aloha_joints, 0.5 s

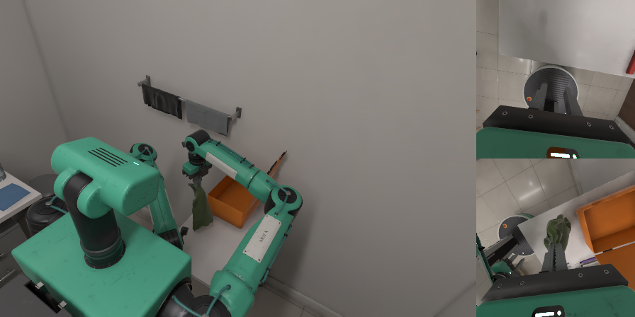R joints 94 4 -83 87 94 -97 6, 535 109 282, 0 0 -100, 98 -21 0, 3. L joints 83 14 -113 135 -118 83 -53, 296 23 67, 13 0 -99, 2 -100 0, 35. Torso joints 652. Base. Camera -135 -372 1063, 72 34 -61, 49 -86 10
[1.448, 0.238, -1.965, 2.363, -2.068, 1.448, -0.918, 0.32, 1.649, 0.063, -1.457, 1.514, 1.638, -1.689, 0.102, 0.02, 0.652, 0.000, 0.000, 0.000]

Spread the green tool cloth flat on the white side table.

[1.448, 0.238, -1.964, 2.363, -2.068, 1.448, -0.919, 0.32, 1.624, 0.032, -1.467, 1.514, 1.609, -1.670, -0.056, 0.03, 0.652, 0.000, 0.000, 0.000]
